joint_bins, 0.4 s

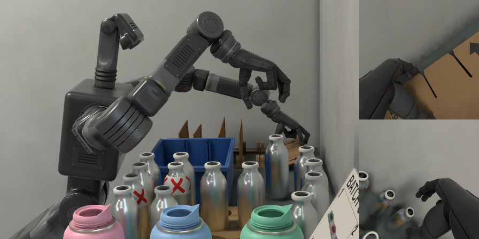R joints 133 68 -80 105 -96 88 -144, 500 -341 1124, 18 0 -98, 98 0 18, 63, tips 15 8 124, 24 86 126, 6 86 125, -10 40 66, -21 39 59. L joints 113 53 -121 68 102 -37 7, 667 409 803, 0 -1 -100, -99 12 0, 83, tips 15 6 124, 22 -94 127, 5 -91 111, -9 -33 67, -26 -32 62. Torso joints 170. Base. Camera 350 -1741 1384, -4 98 -21, 100 3 -5

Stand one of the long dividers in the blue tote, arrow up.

128 128 128 128 128 128 128 167 128 128 128 128 128 128 128 128 128 128 128 128 128 128 128 132 131 128 132 126 125 130 211 128 128 128 128 128 128 128 128 128 128 128 128 128 128 128 128 128 128 128
